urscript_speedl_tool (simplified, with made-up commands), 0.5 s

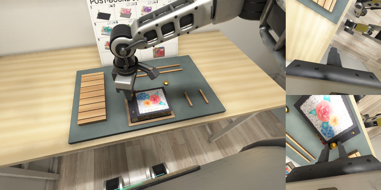R -48 384 283, 0 100 -1, -15 -1 -99, 27. L -324 247 87, 0 100 0, 46 0 -89, 0. Base. Head -15 54. Camera 1247, 0 81 58, 100 0 0

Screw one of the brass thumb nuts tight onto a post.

right: speedl(in_tool([0.000, 0.000, 0.000, 0.00, 0.00, -0.01]), a=5)
right: rq_move(255)
left: speedl(in_tool([0.000, 0.000, 0.000, 0.00, 0.00, 0.00]), a=5)
left: rq_move(255)
set_base([0.000, 0.000, 0.000])
set_head([0.00, 0.00])
